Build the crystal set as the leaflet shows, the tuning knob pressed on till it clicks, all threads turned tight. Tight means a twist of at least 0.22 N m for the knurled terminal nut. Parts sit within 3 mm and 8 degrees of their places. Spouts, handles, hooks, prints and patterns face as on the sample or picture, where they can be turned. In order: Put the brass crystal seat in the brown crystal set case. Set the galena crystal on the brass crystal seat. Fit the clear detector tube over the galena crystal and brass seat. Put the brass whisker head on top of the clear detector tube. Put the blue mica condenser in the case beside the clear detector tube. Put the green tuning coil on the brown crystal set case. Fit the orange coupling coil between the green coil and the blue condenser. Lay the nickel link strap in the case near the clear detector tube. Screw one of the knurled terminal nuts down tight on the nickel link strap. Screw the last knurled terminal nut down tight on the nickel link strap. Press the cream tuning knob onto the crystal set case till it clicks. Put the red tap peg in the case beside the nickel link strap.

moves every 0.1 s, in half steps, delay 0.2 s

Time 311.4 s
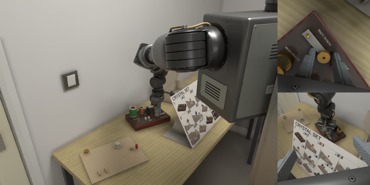C524 R602577524416554501492486599110e712564501 L528662529500600500459500409032e511559481

L498500499500418500500
L500500500500396500500
L498500499500388500500
L498500499500386500500
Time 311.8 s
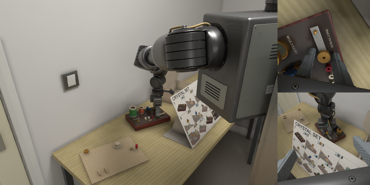C524 R602577524416554501492486599110e712564501 L528662529500600500509500400032e511561480

L498500499500384500500
L500500500500384500500
L500500500500384500500
L500500500500384500500
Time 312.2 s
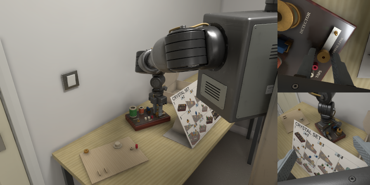C524 R602577524416554501492486599110e712564501 L528662529500600500571500430032e511564479

L501500498500384500500
L500500500500386500500
L500500500500384500500
L500500500500384500500
